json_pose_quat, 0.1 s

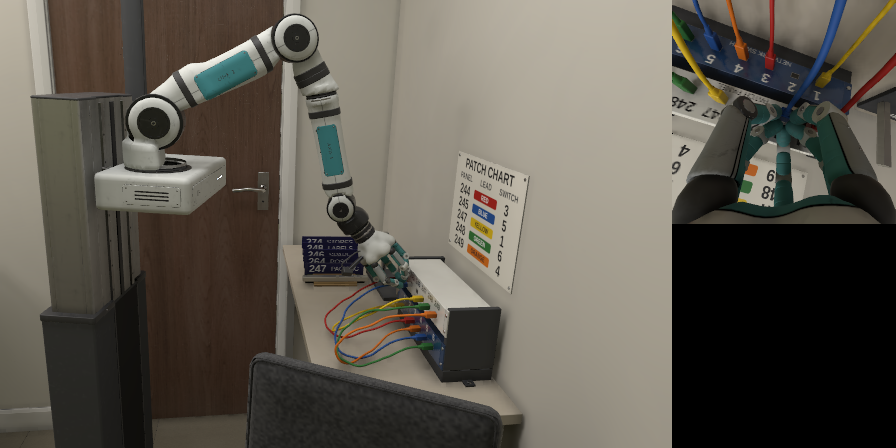R 645 115 151, 66 3 -75, 32 89 32, 10, tips 0 -18 145, 17 2 143, 6 8 141, -7 8 141, -8 -5 140. Base. Camera 500 -1167 651, -2 96 -27, 100 4 5
{"arm": {"position": [0.645, 0.115, 0.151], "rotation": [0.337, 0.213, 0.912, 0.097], "gripper": 0.010, "thumb": [0.000, -0.018, 0.145], "index": [0.017, 0.002, 0.143], "middle": [0.006, 0.008, 0.141], "ring": [-0.007, 0.008, 0.141], "little": [-0.008, -0.005, 0.140]}, "base": [0.000, 0.000, 0.000]}

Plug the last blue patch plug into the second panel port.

{"arm": {"position": [0.647, 0.116, 0.151], "gripper": 0.000, "thumb": [0.000, -0.011, 0.141], "index": [0.005, -0.002, 0.138], "middle": [0.004, 0.006, 0.139], "ring": [-0.004, 0.006, 0.139], "little": [-0.006, -0.002, 0.139]}}
